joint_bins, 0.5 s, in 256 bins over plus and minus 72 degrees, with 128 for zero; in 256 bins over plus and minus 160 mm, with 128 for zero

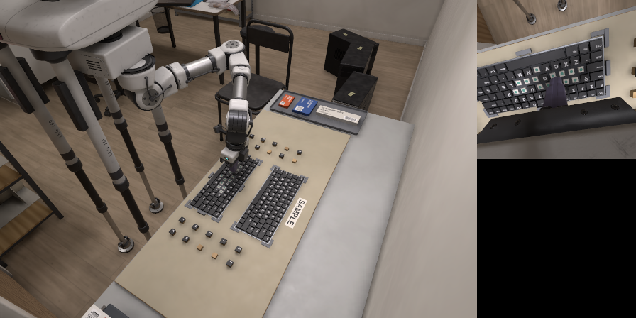R joints -63 93 94 132 83 88 118, 567 -12 40, -14 1 -99, 10 99 0, 0. Torso joints 618. Base. Camera 921 -640 807, -33 62 -71, 91 42 -5

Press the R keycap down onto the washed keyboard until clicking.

132 127 131 123 126 132 144 1 128 128 128 128
